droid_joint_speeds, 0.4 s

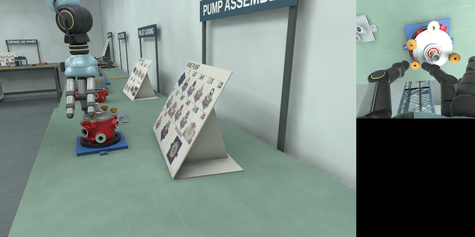R joints -9 16 -32 137 24 31 63, 467 -126 131, 3 6 -100, -27 -96 -6, 30, tips 0 -28 176, 30 125 157, 0 25 177, -30 125 157. Torso joints 528. Base. Camera 378 -1063 338, 40 87 -28, 91 -42 -2

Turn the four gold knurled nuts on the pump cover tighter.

[0.01, 0.01, 0.01, -0.01, 0.00, 0.02, -0.02, 0.86, 0.000, 0.013, 0.000, 0.000, 0.000, 0.000, 0.000, -0.016, 0.001, 0.000, 0.000, 0.000, -0.001, 0.000, 0.000, 0.000]
